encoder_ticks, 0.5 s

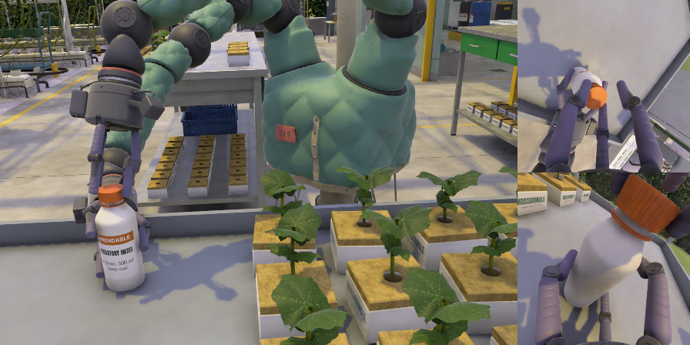R joints -1 80 27 27 93 43 -17, 795 120 66, 54 81 -21, 52 -13 85, 81. L joints -10 60 6 57 -51 46 -25, 788 121 170, 42 21 -88, 79 41 47, 45. Torso joints 252. Camera 1102 728 434, -68 -64 -36, -68 73 -4
2035,2954,2358,2352,3111,2537,1850,81,1938,2729,2118,2691,1472,2577,1762,45,252

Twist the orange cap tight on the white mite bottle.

2035,2957,2356,2350,3112,2539,1849,76,2007,2690,2078,2786,1775,2403,1037,37,252
